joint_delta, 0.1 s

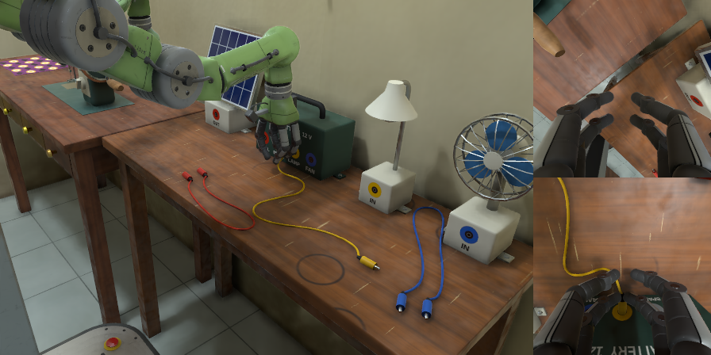R joints -11 -3 48 50 143 112 64, 532 -108 53, 6 1 -100, -2 100 0, 14, tips 19 -10 147, 18 20 147, -18 9 146, -18 -9 146. L joints 23 -27 79 53 136 125 -106, 447 355 135, 6 2 -100, 78 -63 3, 24, tips 18 20 147, 18 -20 147, -18 -20 147, -18 20 146. Torso joints 747. Base. Camera -147 -829 522, 59 66 -47, 76 -66 2

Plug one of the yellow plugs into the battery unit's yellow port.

R501503499499500498500501t500500500i500501500m500487494r500513494 L500501500500500500500501t500500500i500500501m500500501r500500501 B500500500
